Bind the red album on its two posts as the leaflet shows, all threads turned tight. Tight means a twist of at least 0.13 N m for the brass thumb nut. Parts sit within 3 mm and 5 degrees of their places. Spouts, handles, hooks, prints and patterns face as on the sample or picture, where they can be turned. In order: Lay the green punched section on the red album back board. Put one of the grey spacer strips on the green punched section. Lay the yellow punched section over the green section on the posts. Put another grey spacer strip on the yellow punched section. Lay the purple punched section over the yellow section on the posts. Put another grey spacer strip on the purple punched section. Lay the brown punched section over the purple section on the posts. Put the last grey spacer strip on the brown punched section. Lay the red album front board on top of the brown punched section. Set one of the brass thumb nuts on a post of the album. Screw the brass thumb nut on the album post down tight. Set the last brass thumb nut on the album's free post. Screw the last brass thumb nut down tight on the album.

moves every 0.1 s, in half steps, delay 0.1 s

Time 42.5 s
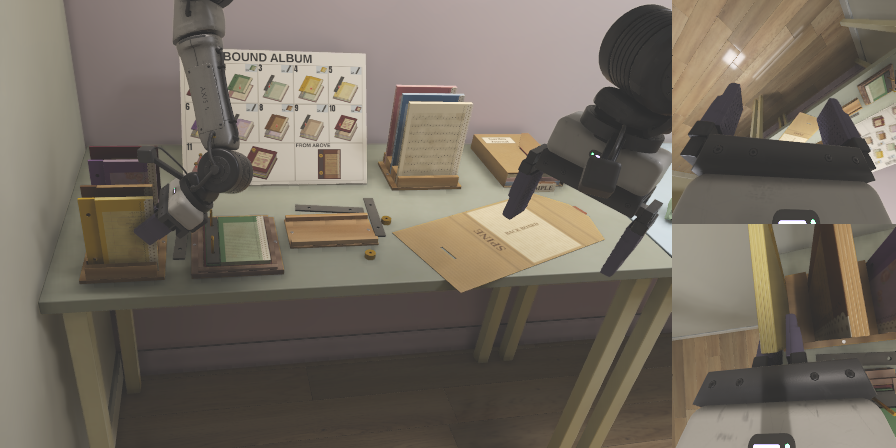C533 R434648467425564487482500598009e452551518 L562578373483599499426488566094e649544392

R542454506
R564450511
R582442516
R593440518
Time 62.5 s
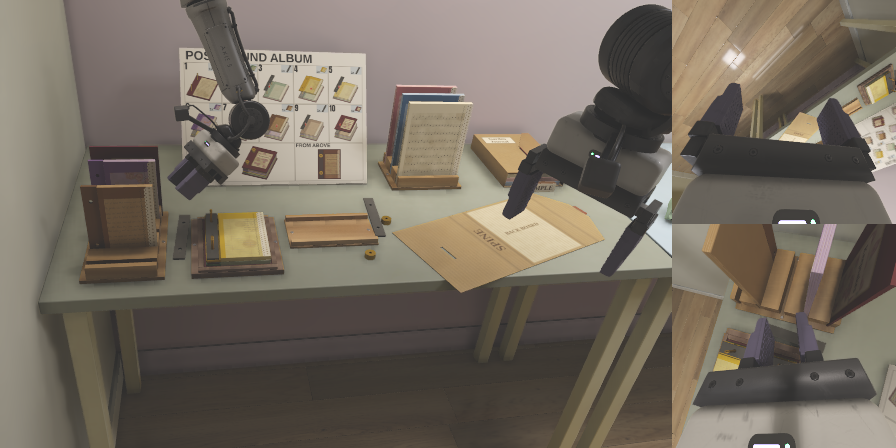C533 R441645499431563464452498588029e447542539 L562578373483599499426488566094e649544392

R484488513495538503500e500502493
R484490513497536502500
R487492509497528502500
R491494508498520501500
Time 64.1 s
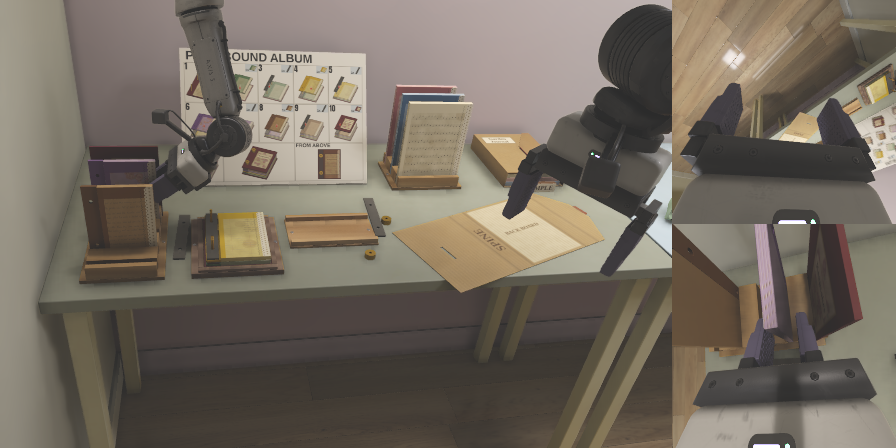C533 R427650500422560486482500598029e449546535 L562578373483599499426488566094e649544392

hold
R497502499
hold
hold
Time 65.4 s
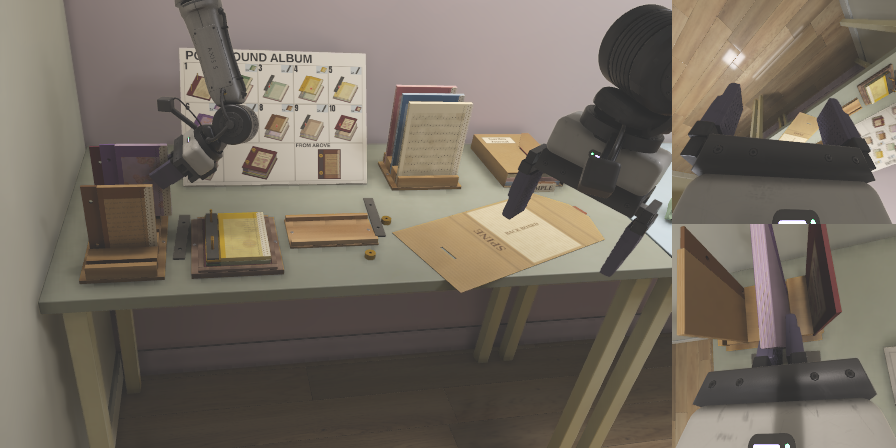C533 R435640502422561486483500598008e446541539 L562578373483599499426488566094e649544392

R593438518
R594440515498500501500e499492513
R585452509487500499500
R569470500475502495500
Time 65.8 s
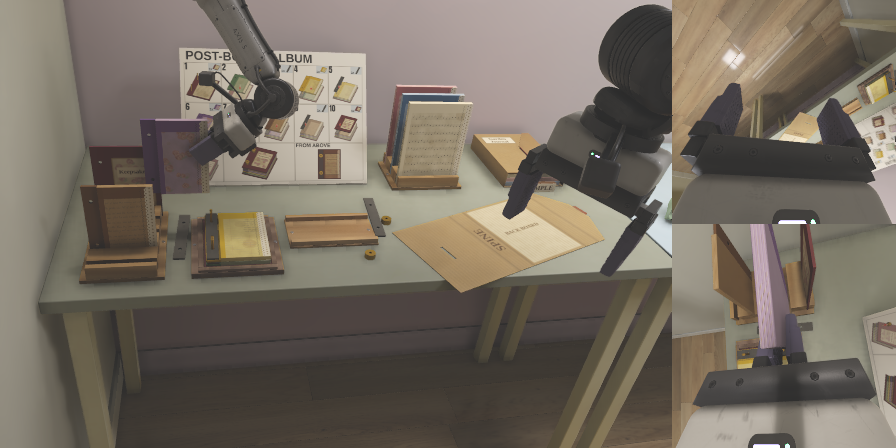C533 R454628505422560484483504598008e446539543 L562578373483599499426488566094e649544392

R547490495466502491500
R529504490463502491500
R518510488461502492500
R518510488460502490500
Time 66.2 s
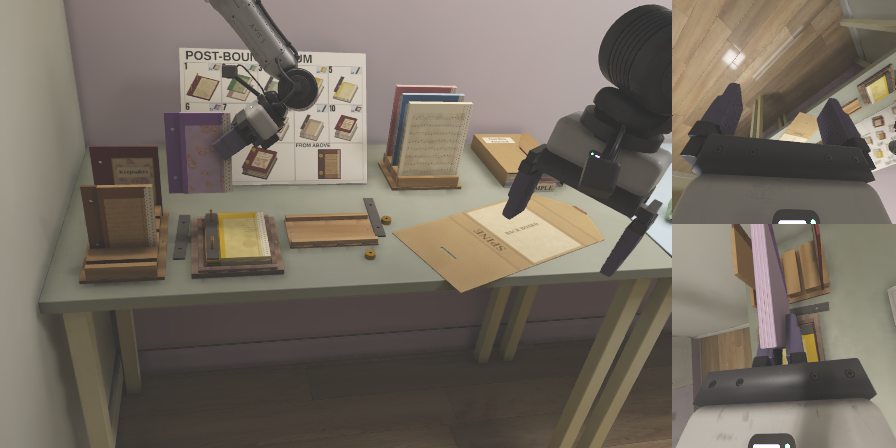C533 R461628503425559470485529595008e448540545 L562578373483599499426488566094e649544392

R518510488460502490500
R518510488462504489500
R518510488462504489500
R518510488462502489500
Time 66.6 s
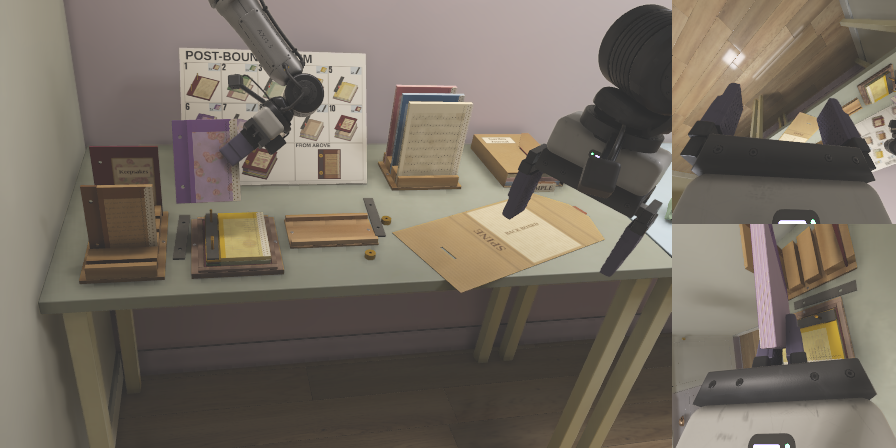C533 R464630501428555458490552585008e450542547 L562578373483599499426488566094e649544392

R520512490461502492500
R520516490461502492500
R520520490461502492500
R517522489462502489500e525532491
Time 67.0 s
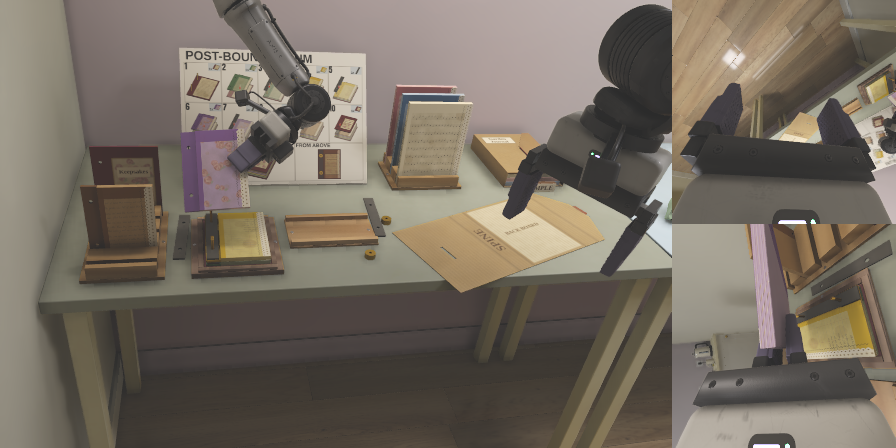C533 R468633499431546444495574567008e454547547 L562578373483599499426488566094e649544392

R518526488462504489500e528534489
R518528488462504489500e535538487
R520530490463504491500
R518528491461502492500
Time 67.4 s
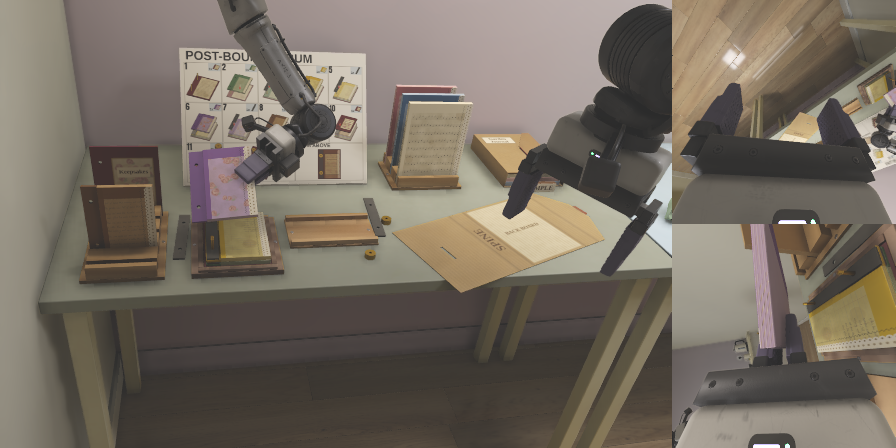C533 R472638496432535435503589545008e460554546 L562578373483599499426488566094e649544392

R518528491461502492500
R518528491462502489500
R518528491465504490500
R514530493466504491500
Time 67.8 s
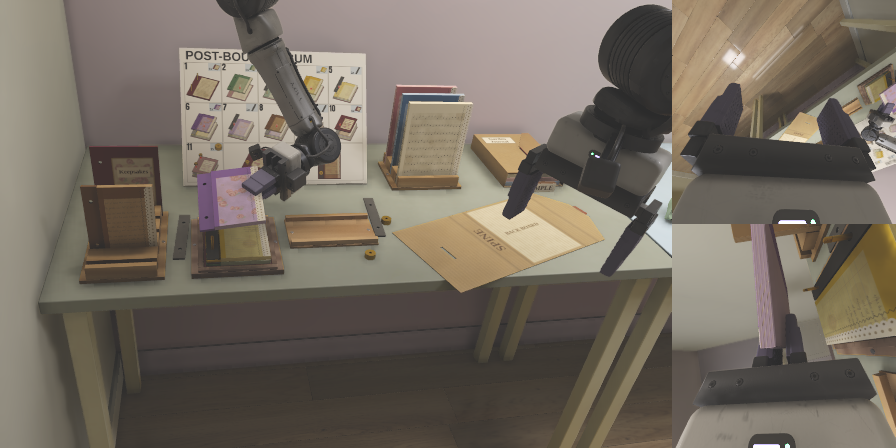C533 R476644494433520428510598519008e469562543 L562578373483599499426488566094e649544392

R511534495475502495500
R508532497485500495500
R503520498
R500508500
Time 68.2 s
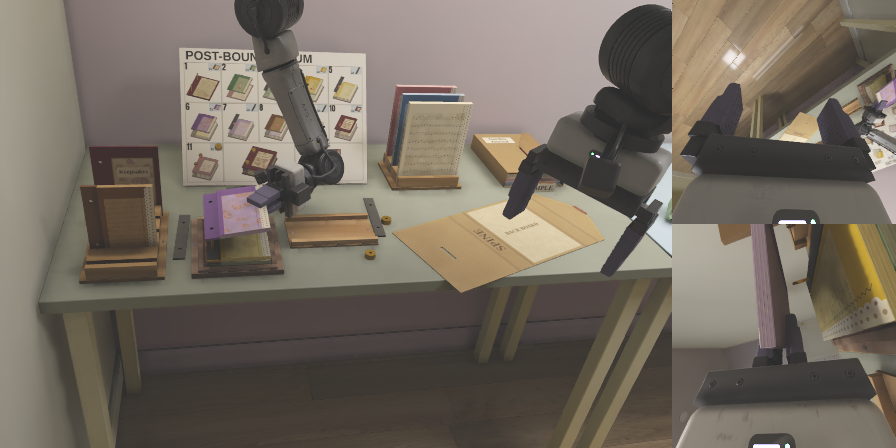C533 R478651493433511427514599503008e480570539 L562578373483599499426488566094e649544392

R498500501500502500500
hold
hold
hold
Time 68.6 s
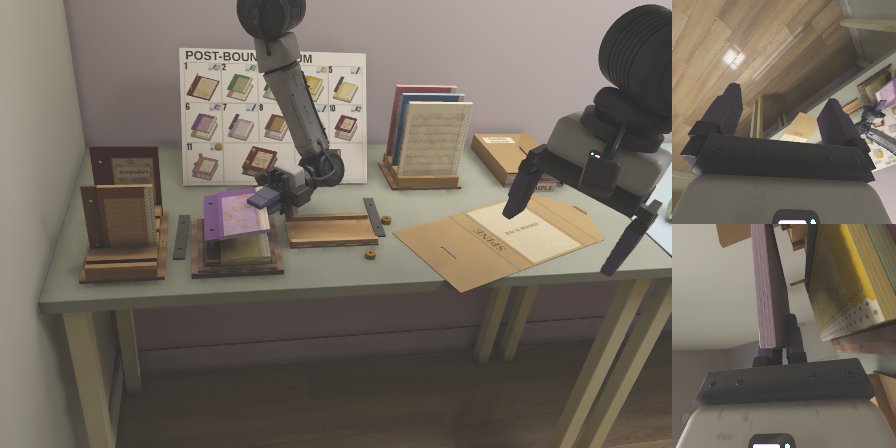C533 R478651494432511427514599502008e480570539 L562578373483599499426488566094e649544392

hold
R500508500498500501500
R500514500499500503500
R502514499
R500510500
R498510501
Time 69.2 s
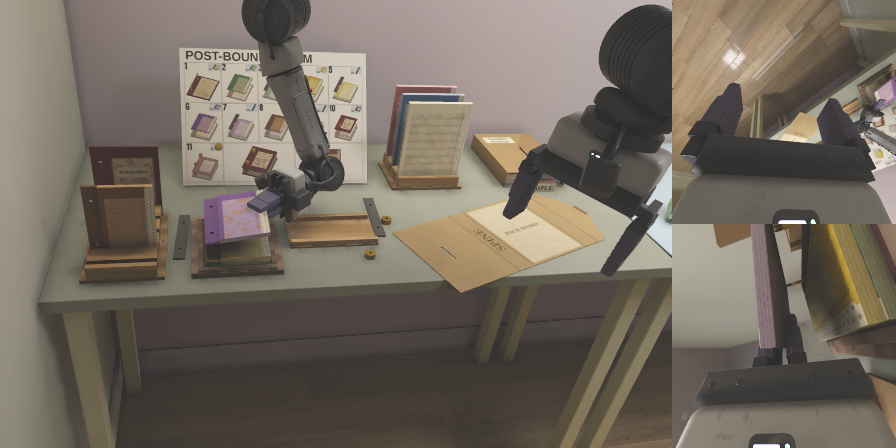C533 R478653493432510427513599502008e483572538 L562578373483599499426488566094e649544392

R500510500
R500510500
R500508500
R500506500
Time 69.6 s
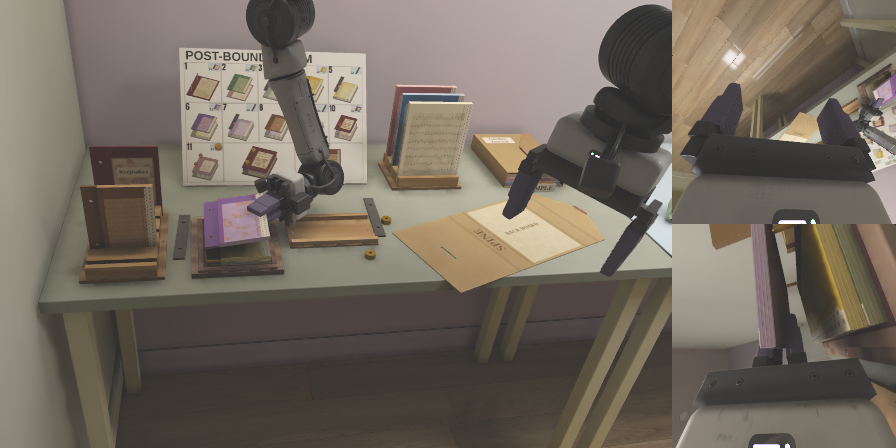C533 R478655494432510427513599502008e485573537 L562578373483599499426488566094e649544392

hold
hold
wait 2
R500506500501498497500
R500510500499498496500
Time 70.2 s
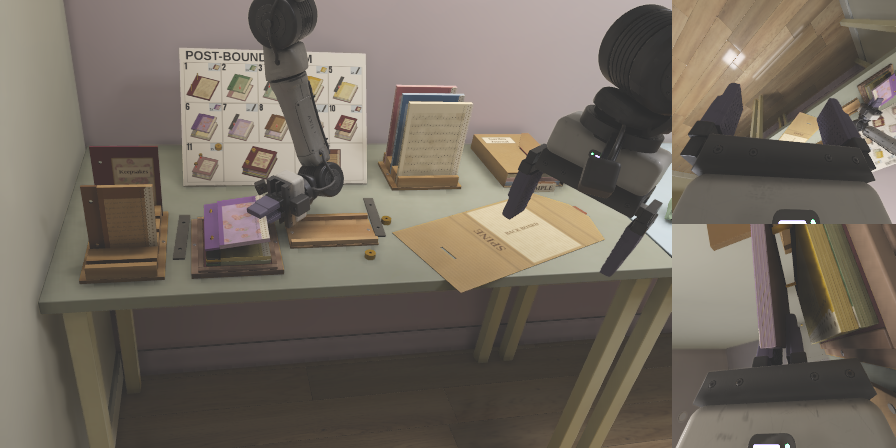C533 R478656493432510427513599502008e486573537 L562578373483599499426488566094e649544392

R500514500501500494500
R500512500501500494510
R498508501501500497508
hold
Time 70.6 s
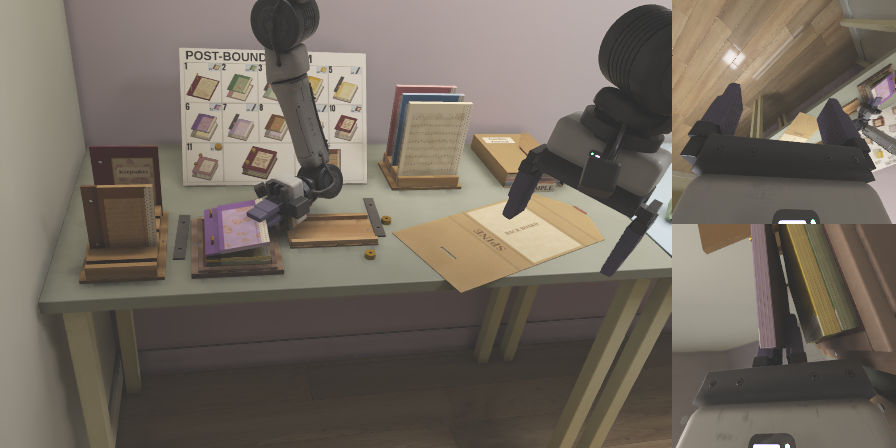C533 R478658493433513427516599503008e487573536 L562578373483599499426488566094e649544392

hold
R502500499
hold
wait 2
R514500503
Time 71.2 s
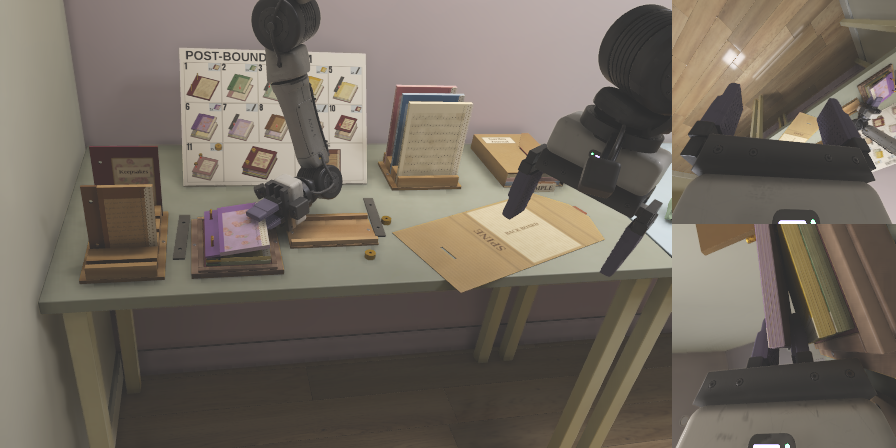C533 R478658494433513427517599503016e487574536 L562578373483599499426488566094e649544392

R527500504
R538500506
R536500508
R536496508
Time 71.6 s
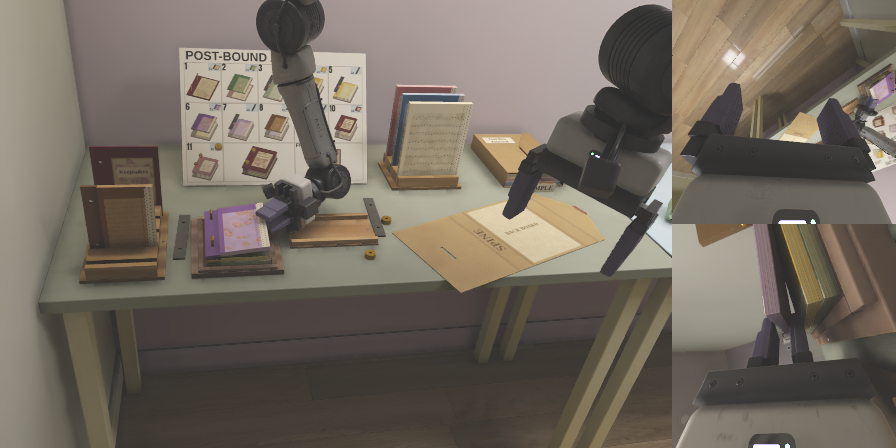C533 R484658495433513427517599503016e490575537 L562578373483599499426488566094e649544392

R536490508
R538472506501502497500
R537456509504504495518e464482521
R534466516513510491500
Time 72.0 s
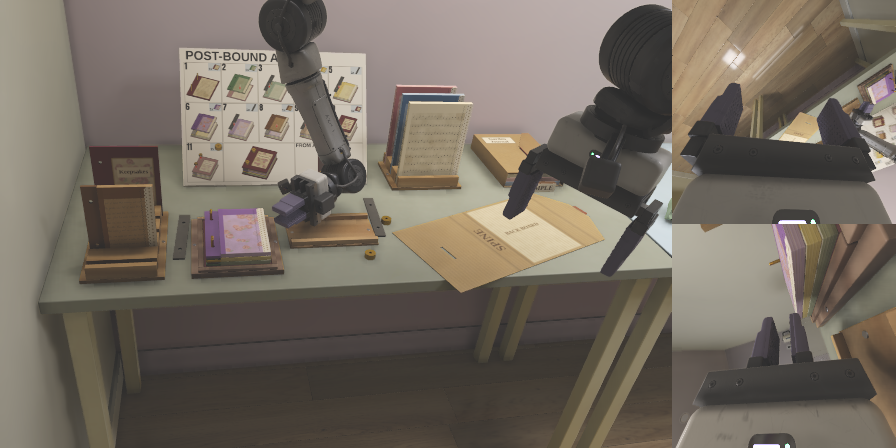C533 R492653496433516428519598504016e488573540 L562578373483599499426488566094e649544392

R533488521522516486500
R534506526526520481500
R530510528527522480500
R529512526527522480500
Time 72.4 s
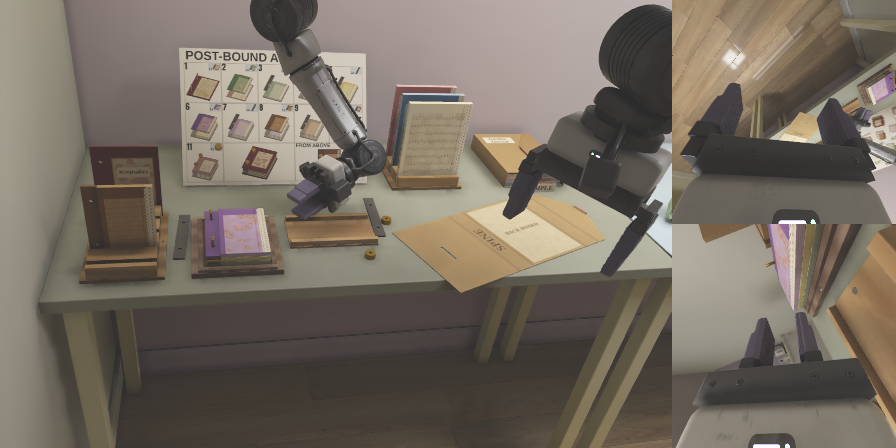C533 R498652501428532439529594515033e486571544 L562578373483599499426488566094e649544392

R531512525527522480500
R531512525528520481500
R529510526528520481500
R532510527527522480500
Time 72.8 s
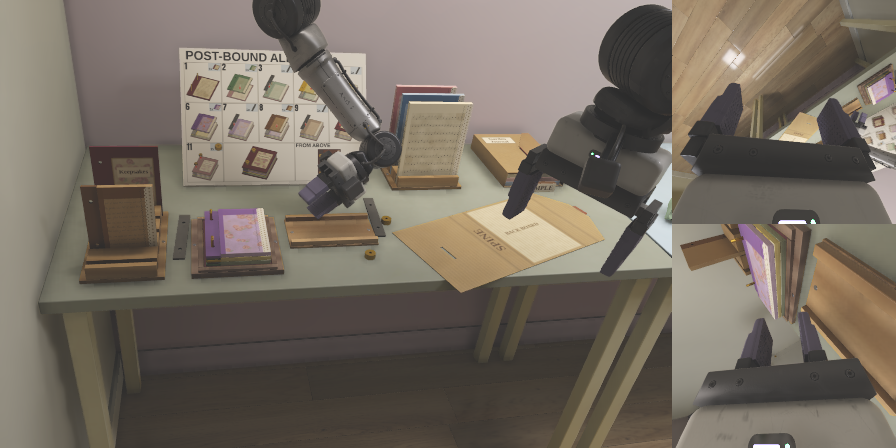C533 R504655506426553459545585528034e487570547 L562578373483599499426488566094e649544392

R533510529527522480500
R533510529527522480500e508502502
R533510529526522481500
R532508527526522481500
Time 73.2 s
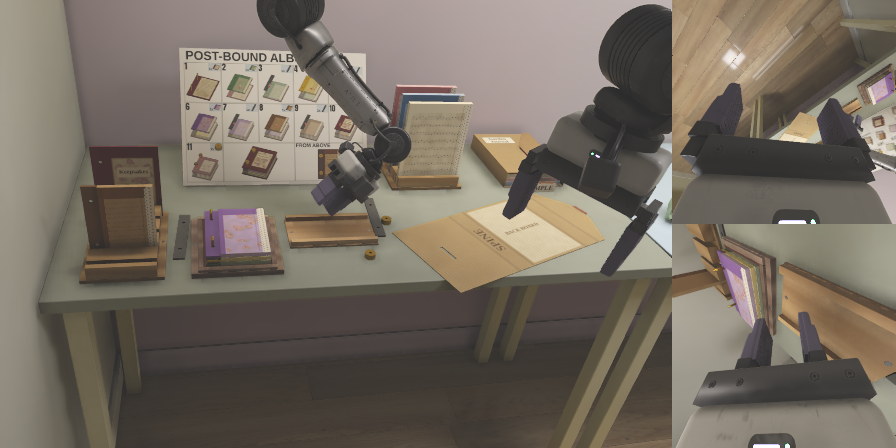C533 R511657512431571485563569535034e489571549 L562578373483599499426488566094e649544392

R535508527527520480500
R533508529528520481500
R532508527528522481500
R535508527527522480500
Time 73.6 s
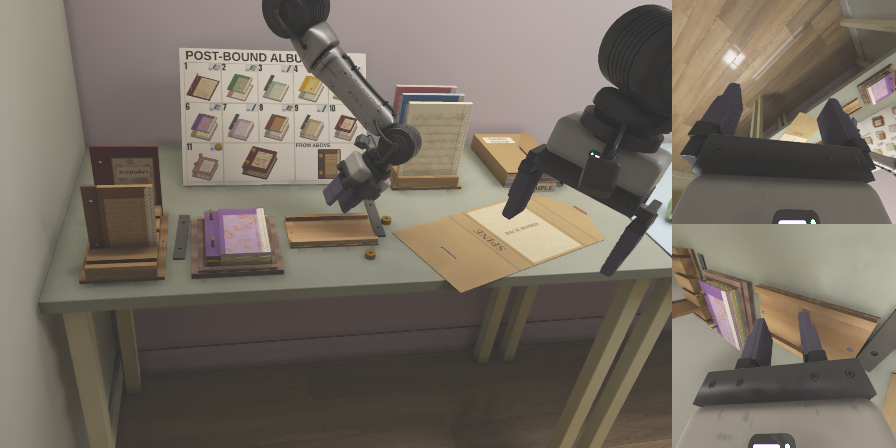C533 R517658517439579507575555537034e491571550 L562578373483599499426488566094e649544392

R535506527527522480500
R535506527527522480500
R535506527528522481500
R536506529527522480500
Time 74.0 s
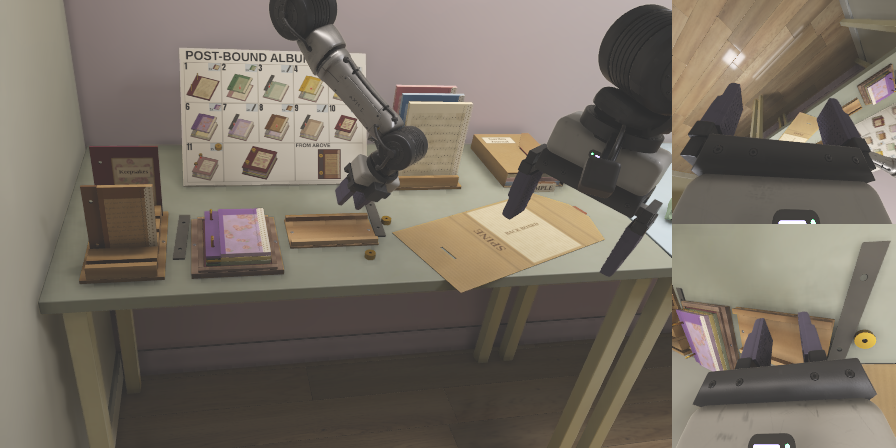C533 R524660523454583531587536533034e495572550 L562578373483599499426488566094e649544392

R537504528527522480500
R535504527527520480500
R535504525528520481500
R535504525528522481500e515508490
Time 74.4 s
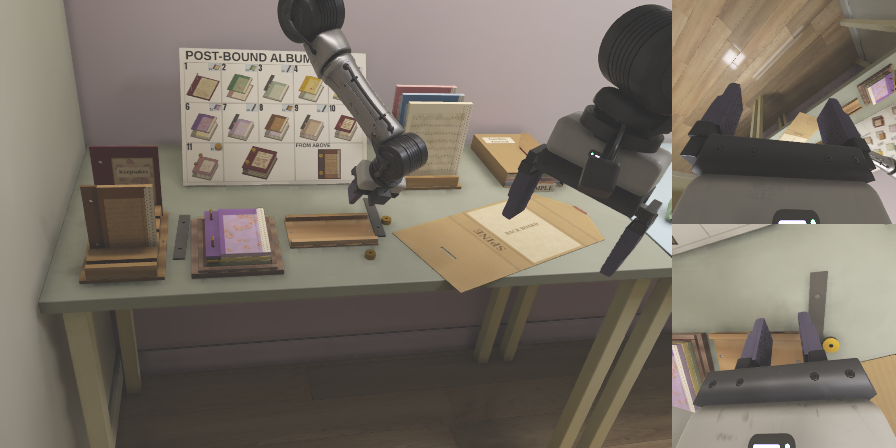C533 R533661529474579555596515523034e500574550 L562578373483599499426488566094e649544392

R534502523526520481500
R526502519519516485500
R522500515515512490500
R511500510508508495500
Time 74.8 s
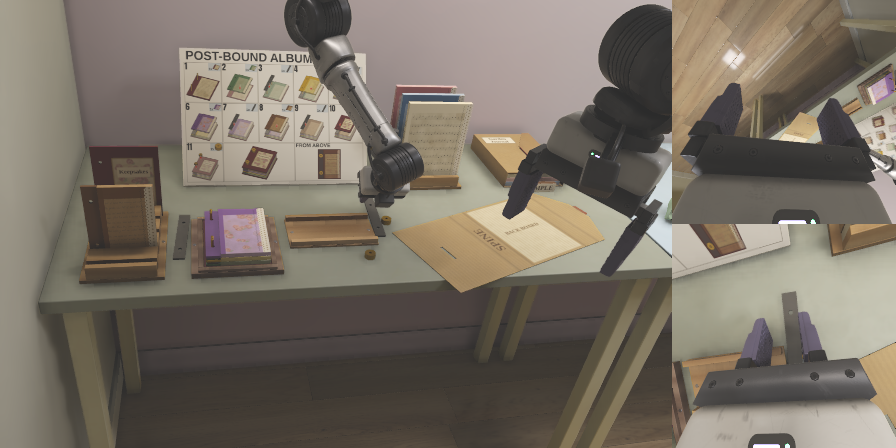C533 R538661534490572569599502513034e502575548 L562578373483599499426488566094e649544392

R504500502
hold
hold
hold
R499514503
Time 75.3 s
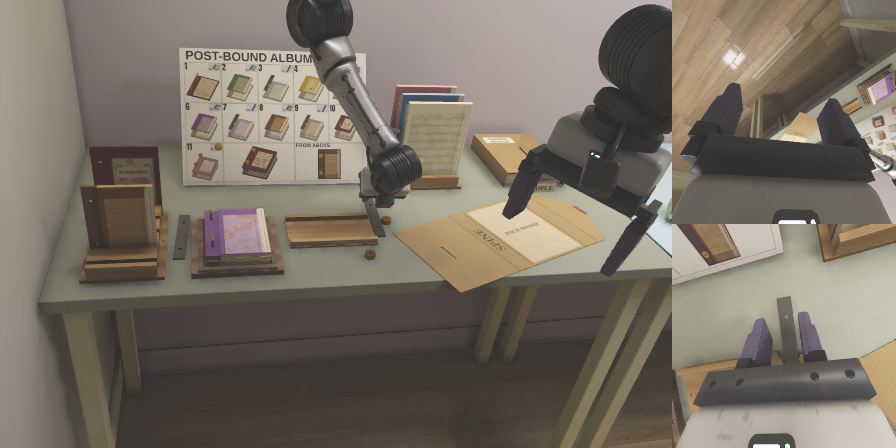C533 R539661534491571570599501511034e503575548 L562578373483599499426488566094e649544392

R499528506500498500500
R499530506
R499524503498500501500
R498518501
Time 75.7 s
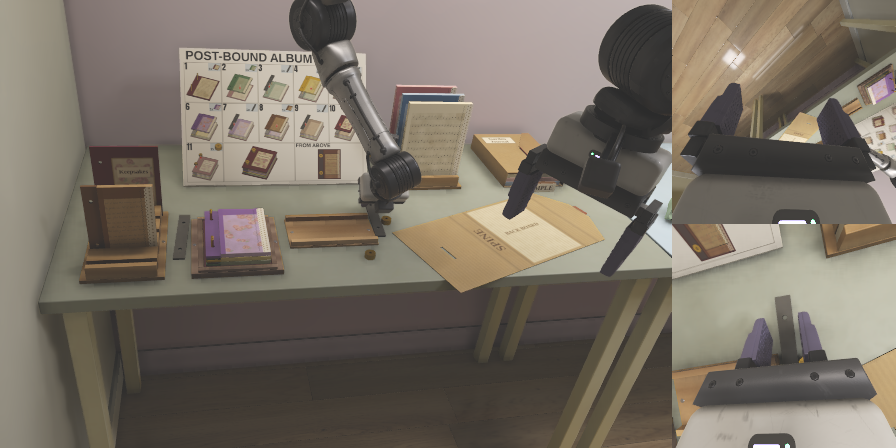C533 R539666535491571570599501512034e505576546 L562578373483599499426488566094e649544392

R500514500
R500508500
hold
hold
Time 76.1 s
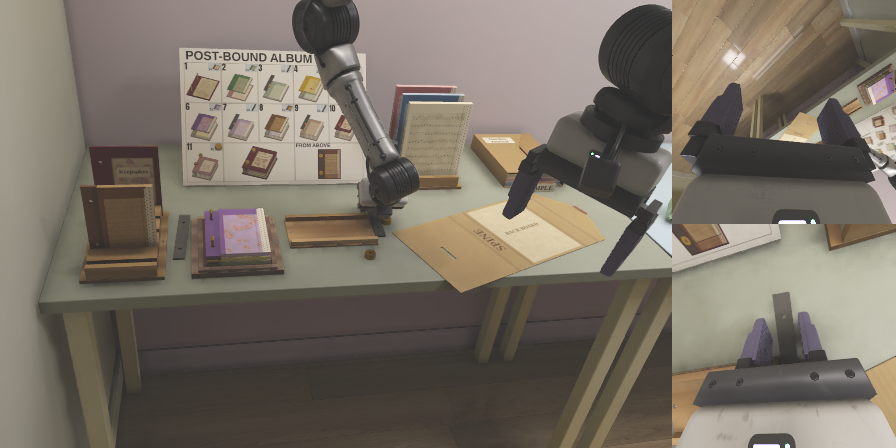C533 R539668535491571570599501512034e506577545 L562578373483599499426488566094e649544392

R500500500500500500483
hold
R500502500
hold
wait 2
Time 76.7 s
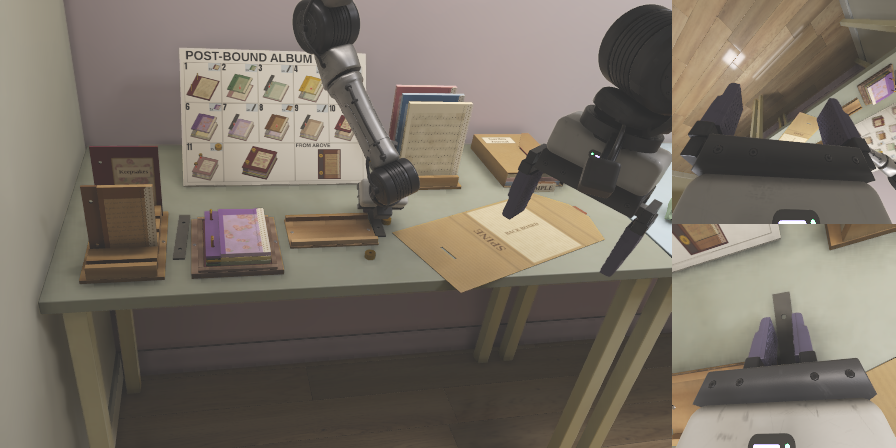C533 R539669535491571570599501512021e506577545 L562578373483599499426488566094e649544392

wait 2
R500480500500500500506
R497458499
R485440495
R471436488
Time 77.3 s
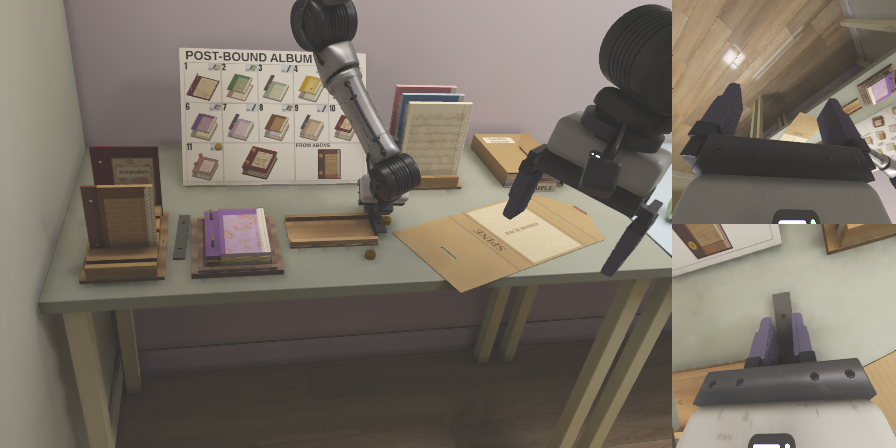C533 R539665535491571569599501512020e504576547 L562578373483599499426488566094e649544392

R445450474501498502500
R418470463
R403486454502498499500
R400490453
